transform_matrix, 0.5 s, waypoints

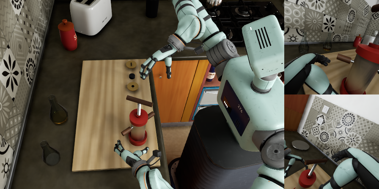R 393 -104 1245, 22 34 -91, 96 7 26, 81, tips 13 -11 103, 18 89 104, 3 90 105. L 501 26 1015, -35 -76 -54, -91 41 0, 81, tips 12 17 100, 17 -95 101, 3 -95 102. Base. Camera 595 449 1868, -17 -60 -78, -97 22 4
right matrix: -0.152 0.963 0.222 0.393 0.939 0.071 0.337 -0.104 0.309 0.260 -0.915 1.245; gripper: 0.081; thumb: 0.013 -0.011 0.103; index: 0.018 0.089 0.104; middle: 0.003 0.090 0.105
left matrix: -0.223 -0.911 -0.348 0.501 -0.496 0.413 -0.764 0.026 0.839 0.002 -0.544 1.015; gripper: 0.081; thumb: 0.012 0.017 0.100; index: 0.017 -0.095 0.101; middle: 0.003 -0.095 0.102
base: 0.000 0.000 0.000

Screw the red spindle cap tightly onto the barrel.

right matrix: -0.163 0.954 0.250 0.374 0.928 0.063 0.366 -0.119 0.334 0.292 -0.896 1.247; thumb: 0.013 -0.010 0.103; index: 0.018 0.089 0.105; middle: 0.003 0.089 0.105
left matrix: -0.222 -0.910 -0.350 0.516 -0.495 0.414 -0.764 0.057 0.840 0.003 -0.543 1.042; thumb: 0.013 0.017 0.100; index: 0.018 -0.094 0.102
